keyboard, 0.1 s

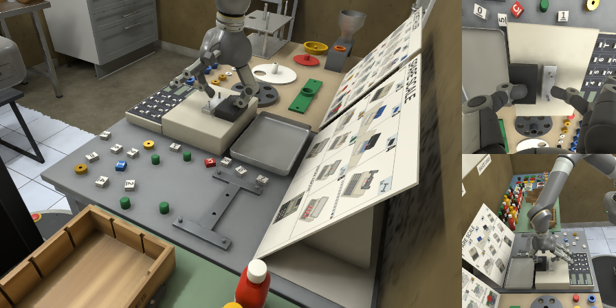R 3 381 685, -5 100 2, -90 -5 44, 41, tips 0 -33 158, 30 123 158, 0 31 160, -30 124 157. Camera 470, 4 63 78, 100 -7 0

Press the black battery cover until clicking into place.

> a1 f4
